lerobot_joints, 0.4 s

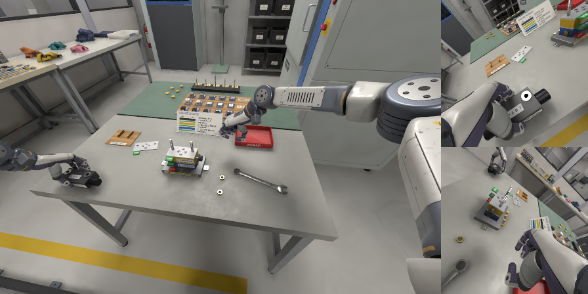R joints 104 27 -120 73 136 -42 -44, 645 -75 93, -1 0 -100, 36 93 0, 16, tips 17 25 107, 17 69 108, 6 44 74, -10 40 66, -22 39 60. L joints 50 81 -57 83 107 -54 -20, 519 502 40, -12 -16 -98, -96 28 7, 50, tips 15 -16 124, 21 -82 126, 4 -81 125, -12 -80 122, -27 -78 109. Torso joints 556. Base. Head -2 43. Camera 134 -3 533, 73 -3 -68, -4 -100 0
{"right_j1.pos": 103.8, "right_j2.pos": 26.5, "right_j3.pos": -119.8, "right_j4.pos": 72.9, "right_j5.pos": 135.8, "right_j6.pos": -41.9, "right_j7.pos": -43.9, "right_grip.pos": 17, "right_thumb_x.pos": 17.0, "right_thumb_y.pos": 25.0, "right_thumb_z.pos": 106.7, "right_index_x.pos": 17.0, "right_index_y.pos": 69.0, "right_index_z.pos": 107.8, "right_middle_x.pos": 6.0, "right_middle_y.pos": 43.6, "right_middle_z.pos": 74.1, "right_ring_x.pos": -10.0, "right_ring_y.pos": 40.4, "right_ring_z.pos": 66.2, "right_little_x.pos": -21.6, "right_little_y.pos": 38.8, "right_little_z.pos": 59.7, "left_j1.pos": 49.6, "left_j2.pos": 81.4, "left_j3.pos": -56.9, "left_j4.pos": 83.2, "left_j5.pos": 106.6, "left_j6.pos": -53.9, "left_j7.pos": -20.2, "left_grip.pos": 52, "left_thumb_x.pos": 15.5, "left_thumb_y.pos": -16.1, "left_thumb_z.pos": 124.5, "left_index_x.pos": 20.9, "left_index_y.pos": -81.7, "left_index_z.pos": 125.5, "left_middle_x.pos": 4.1, "left_middle_y.pos": -81.1, "left_middle_z.pos": 125.3, "left_ring_x.pos": -12.1, "left_ring_y.pos": -79.8, "left_ring_z.pos": 121.5, "left_little_x.pos": -26.8, "left_little_y.pos": -77.6, "left_little_z.pos": 109.0, "t1.pos": 555.9, "forward.pos": 0.0, "left.pos": 0.0, "turn_left.pos": 0.0, "pan.pos": -2.5, "tilt.pos": 42.9}

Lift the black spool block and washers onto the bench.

{"right_j1.pos": 104.1, "right_j2.pos": 26.7, "right_j3.pos": -119.8, "right_j4.pos": 73.2, "right_j5.pos": 135.8, "right_j6.pos": -42.0, "right_j7.pos": -43.8, "right_grip.pos": 17, "right_thumb_x.pos": 16.9, "right_thumb_y.pos": 25.0, "right_thumb_z.pos": 105.9, "right_index_x.pos": 16.7, "right_index_y.pos": 69.2, "right_index_z.pos": 107.6, "right_middle_x.pos": 5.8, "right_middle_y.pos": 43.8, "right_middle_z.pos": 73.6, "right_ring_x.pos": -10.0, "right_ring_y.pos": 40.6, "right_ring_z.pos": 66.1, "right_little_x.pos": -21.4, "right_little_y.pos": 38.8, "right_little_z.pos": 59.7, "left_j1.pos": 54.4, "left_j2.pos": 81.5, "left_j3.pos": -64.6, "left_j4.pos": 83.1, "left_j5.pos": 108.0, "left_j6.pos": -51.1, "left_j7.pos": -21.0, "left_grip.pos": 36, "left_thumb_x.pos": 16.8, "left_thumb_y.pos": -50.1, "left_thumb_z.pos": 114.5, "left_index_x.pos": 20.5, "left_index_y.pos": -61.8, "left_index_z.pos": 122.4, "left_middle_x.pos": 4.0, "left_middle_y.pos": -71.2, "left_middle_z.pos": 123.3, "left_ring_x.pos": -12.6, "left_ring_y.pos": -75.9, "left_ring_z.pos": 121.5, "left_little_x.pos": -27.3, "left_little_y.pos": -76.2, "left_little_z.pos": 109.1, "t1.pos": 553.9, "forward.pos": 0.0, "left.pos": 0.0, "turn_left.pos": 0.0, "pan.pos": -2.5, "tilt.pos": 42.9}
